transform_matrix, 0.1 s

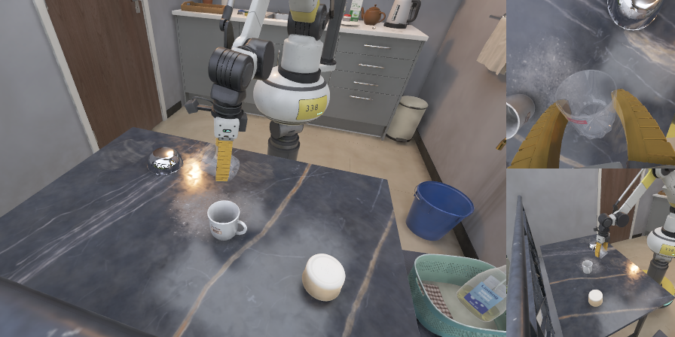R 380 -500 790, -8 -8 -99, -93 35 5, 67. Camera 882 -699 1201, -68 41 -61, 48 88 5
matrix: -0.345 -0.935 -0.083 0.380 -0.933 0.351 -0.081 -0.500 0.105 0.050 -0.993 0.790; gripper: 0.067

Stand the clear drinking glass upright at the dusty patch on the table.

matrix: -0.357 -0.922 -0.148 0.387 -0.894 0.384 -0.231 -0.491 0.270 0.049 -0.962 0.788; gripper: 0.057
